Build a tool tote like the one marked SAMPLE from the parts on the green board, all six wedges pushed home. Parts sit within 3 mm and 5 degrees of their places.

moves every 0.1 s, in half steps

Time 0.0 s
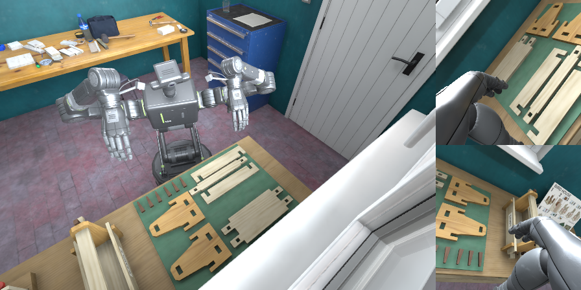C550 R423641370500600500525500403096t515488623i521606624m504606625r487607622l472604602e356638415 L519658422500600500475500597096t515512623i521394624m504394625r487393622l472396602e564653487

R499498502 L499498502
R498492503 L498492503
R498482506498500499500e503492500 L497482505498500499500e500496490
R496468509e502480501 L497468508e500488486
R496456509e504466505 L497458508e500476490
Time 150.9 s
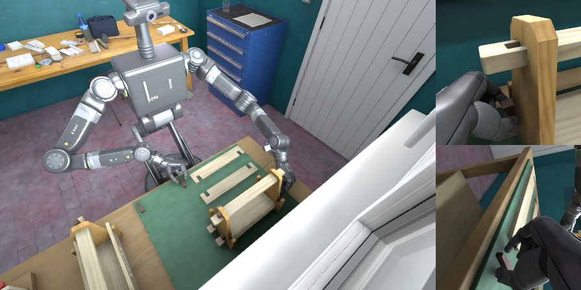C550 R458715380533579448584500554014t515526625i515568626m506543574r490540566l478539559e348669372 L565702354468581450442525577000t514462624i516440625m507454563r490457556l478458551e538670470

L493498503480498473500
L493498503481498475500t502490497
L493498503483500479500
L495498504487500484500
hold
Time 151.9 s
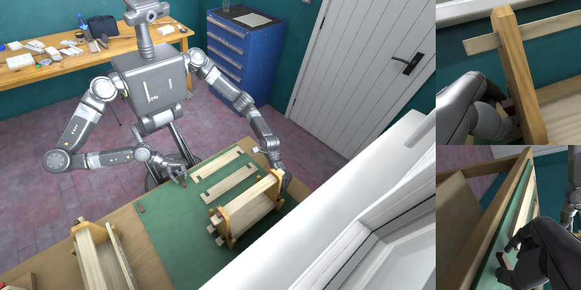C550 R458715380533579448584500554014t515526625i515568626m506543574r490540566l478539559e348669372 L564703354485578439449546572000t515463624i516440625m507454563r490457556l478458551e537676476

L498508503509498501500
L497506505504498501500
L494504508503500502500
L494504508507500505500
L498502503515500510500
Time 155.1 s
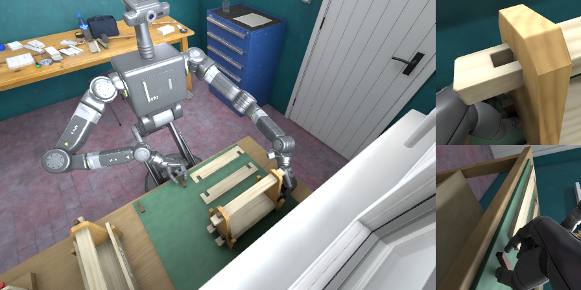C550 R458715380533579448584500554014t515526625i515568626m506543574r490540566l478539559e348669372 L565705354464589473442501581003t515465625i516438626m507454563r490457556l478458551e535662458

Lt500504500i499497500m500500501
Lt500505500i500498500m500499503r500502503l500501501
Lm500502507r500502506l501502505
Lm499502508r500501505l500502504
Li500501500r500500503l501501506
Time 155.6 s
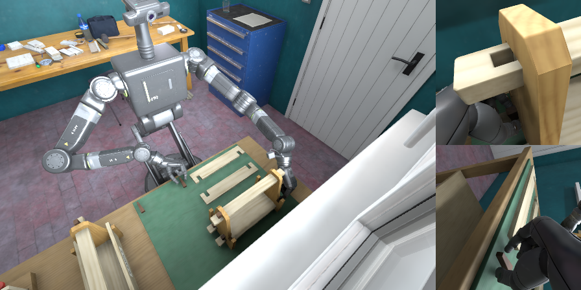C550 R458715380533579448584500554014t515526625i515568626m506543574r490540566l478539559e348669372 L565705354464589473442501581010t515471625i515435626m507456569r490459561l478460554e535662458

Lm499499503r500500502
Lm500500502r500500502l501500504
Lm500500502r500500502l500500502
L500496503497498505500r500500502
L500492503493498510500m500500502r500500502
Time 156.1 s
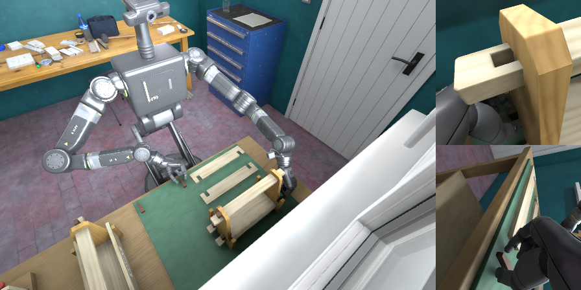C550 R458715380533579448584500554014t515526625i515568626m506543574r490540566l478539559e348669372 L565705354463589472442501581010t515471625i515436626m506456573r490459564l479461559e535662458

L503490502491500513500m500500501
L503490502490500515500
L502490501490500515500r500501501
L500492503492500511500
L499494502495500507500
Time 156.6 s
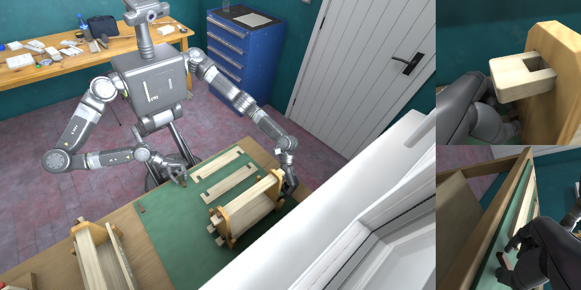C550 R458715380533579448584500554014t515526625i515568626m506543574r490540566l478539559e348669372 L565703354453581465441501581010t515471625i515436626m506456574r490460566l478461559e535663458

hold
L499498502
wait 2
Rt500506500i500493500 Lt500504500i500495500
Lt500507500i500493500
Ri501493500
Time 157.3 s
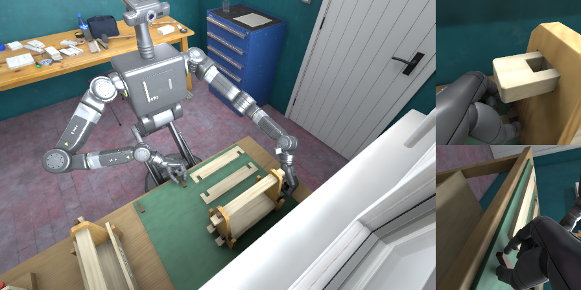C550 R458715380533579448584500554008t515530625i515563626m506543574r490540566l478539559e348669372 L565703354452580464441500581015t515474625i516432626m506456574r490460566l478461559e535663458

Rt500505500i501493500
Rt500505500i501493500
Rt500505500i501493500
Rt500502499i501494499
Rt500505498i501493497r500500499
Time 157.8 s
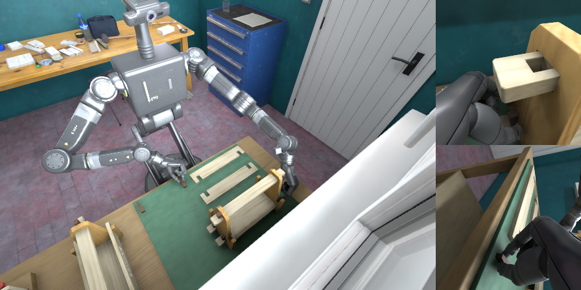C550 R458715380533579448584500554000t515534625i516556627m506543574r490540566l478539559e348669372 L565703354452580464441500581020t515477625i516429626m506456574r490460566l478461559e535663458

Rt501510497i502490496m500500497r500500497l501500498
Rt501512496i501490496
Rt501512496m500500497r500500497l501501497 L500492503
Rm500500497r500500497 L500484503
Ri502489496m500500497r500500497l500500498 L498478506
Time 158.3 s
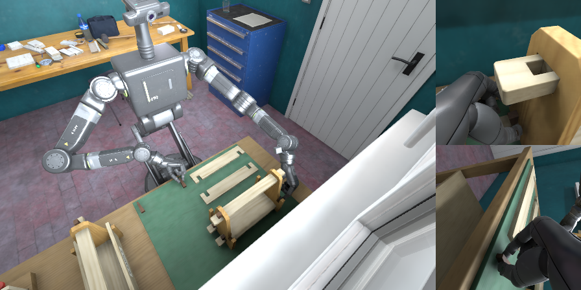C550 R458715380533579448584500554000t515535624i516555626m506544570r490540562l479540556e348669372 L565702354452580464441500581020t515477625i516429626m506456574r490460566l478461559e535662458

Rt502510497m500500497r500500497l500500498 L492478514
R499494502 L486484520
R500488503m500500497r500500497l500501498 L481494523
R509476501497496500500 L485502518
R523462502490492500500 L490508510
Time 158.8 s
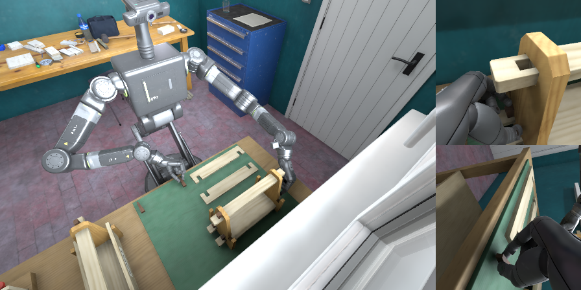C550 R459713380534578448584500555000t515535624i516555626m506544566r491540558l479541553e349668372 L562700358452580464441501581020t515477625i516429626m506456574r490460566l478461559e538666465

R545452502481486499500m500501497r499501498l500501498
R567446506472478498500 L497498500
R581446506466472496500 L500484503i499500500
R590444504462470495500r500502499 L505468506e513484506
R594442505459468496500 L505456513502500504500
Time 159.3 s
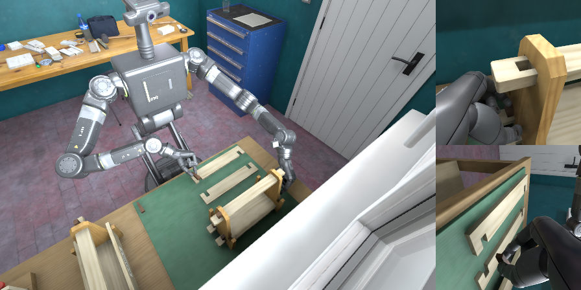C550 R477700380547563438572514568000t515535624i516555626m506545563r490541556l478542551e366668365 L562697358452580464441500581020t515478625i515429626m506456574r490460566l478461559e539665466

R593444504459468496500 L504458522505500511500
R588448503462470495500 L496466534511498522500
R579452502466474496500 L486472551520498538500
R562460502472478498500 L474474562526498550500
R540472502482486497500 L462474564529498557500
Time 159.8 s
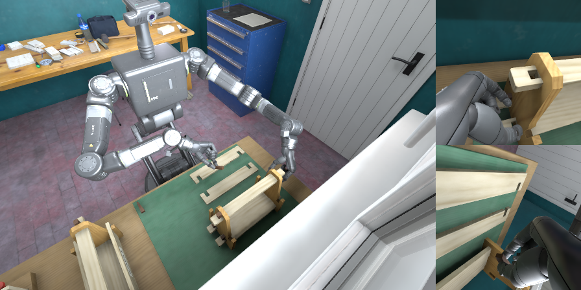C550 R500686380564540435554536576000t515535624i516555626m506545563r490542556l478542551e388661360 L560689369433570473443475578020t515478625i515429626m506456574r490460566l478461559e543661470

R520484502490492498500 L442476555532498559500
L420478537530498558500
L401480519530500555500
L389480508529500552500e488516496
L385484500525500547500
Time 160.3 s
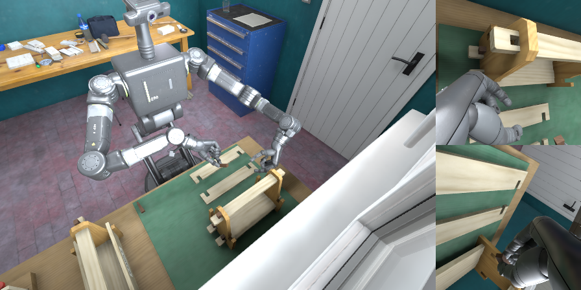C550 R503684380567537436551539576000t515535624i516555626m506545563r490542556l478542551e390659360 L539683378407534486465432564020t515478625i515429626m506456574r490460566l478461559e542663472

L391488499521498539500
L411494498515500528500
L440498499507500515500
L465500497
R500498500
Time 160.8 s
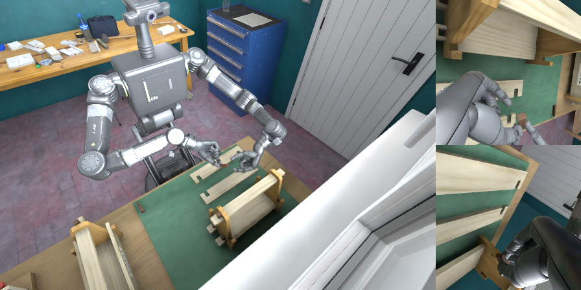C550 R503684380567537436551539576000t515535624i516555626m506545563r490542556l478542551e390659360 L519681377402516488480419555020t515478625i515429626m506456574r490460566l478461559e539669472

hold
L499498502
hold
L490498500499500502500t500494500i500506500
L478500499499496502500
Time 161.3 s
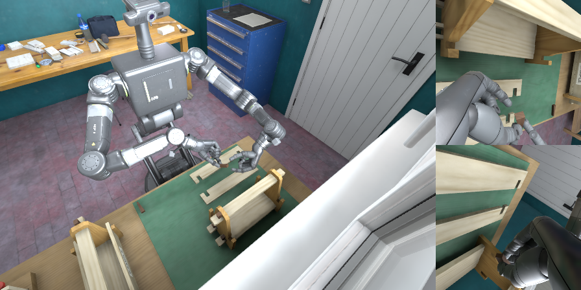C550 R503684380567537436551539576000t515535624i516555626m506545563r490542556l478542551e390659360 L518681377402515487481419556016t515475625i515432626m506456574r490460566l478461559e539670472

L471502497499496502500t500494500i500507500
L471502497t500495500i501507500
L475502497t500495500i501507500
L484500498t500495500i501507500
L493500500t500495500i501507500
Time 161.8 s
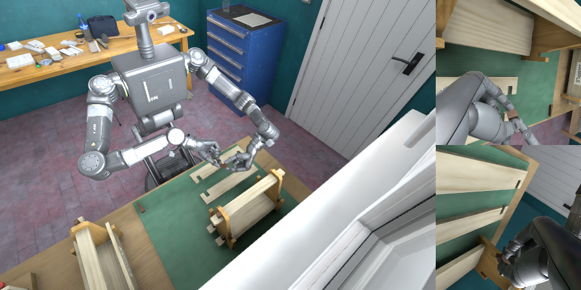C550 R503684380567537436551539576000t515535624i516555626m506545563r490542556l478542551e390659360 L512682376402514486480419556003t515467625i516442626m506456574r490460566l478461559e538672473

Lt500495500i501507500
Lt500497499i500504499
Lt500493497i501508496m500500499r500499499l501500499
Lt501489496i502512495m500500497r500500497l501500497
Li502511496
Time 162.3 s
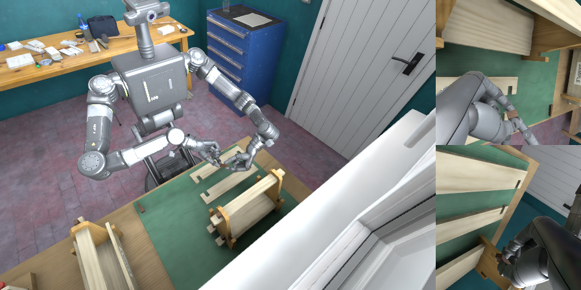C550 R503684380567537436552539576000t515535624i516555626m506545563r490542556l478542551e390659360 L512682376402514486480419556001t515466624i516444626m506456572r490460564l479460557e537673473

Lt501488497m500500497r500500497
Lt501489497m500500497r500500497l500500498
Lm500500497l500500498
Lm500500497r500500497l500499498
hold
Re500508503 Lm500500497r500499497l500499498
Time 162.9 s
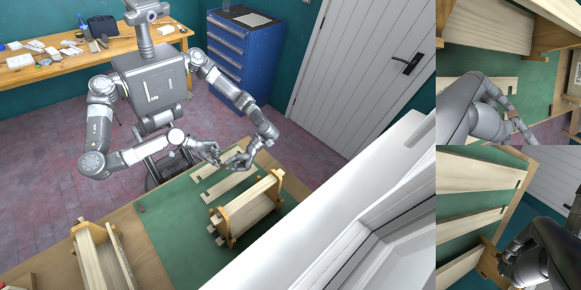C550 R503684380567537436551539576000t515535624i516555626m506545563r490542556l478542551e390659360 L512682376402514486480419556001t515466624i516444626m506456568r490460560l479460554e537672473

Re498534513
Re499558526
Re499568533 Lm500500497r500499498l500499498
Re502566538
Re506566541
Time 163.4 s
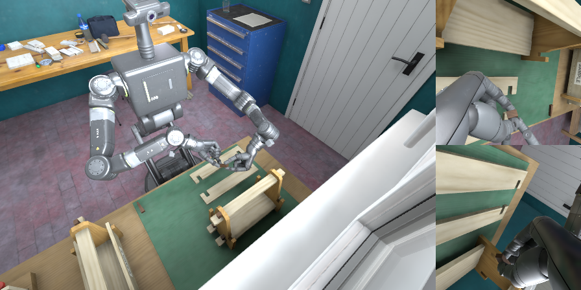C550 R503684380567537436551539576000t515535624i516555626m506545563r490542556l478542551e390672366 L512682376402514486480419556001t515466624i516444626m506456564r490459557l478458551e537672473

Re508564545 Lt502489497m500499499r499499499
Re508550537
hold
hold
hold
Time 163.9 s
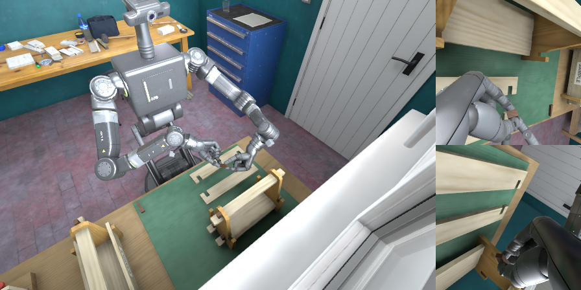C550 R503684380567537436551539576000t515535624i516555626m506545563r490542556l478542551e391682373 L512682376402514486480419556001t516466624i516443626m506455563r490458556l478458551e537673473

R497498500t502507498i501493498
Rt500502500i500498500
Rt500499500i500501500
R496496502t500498500
R490494508t500498499i500502499
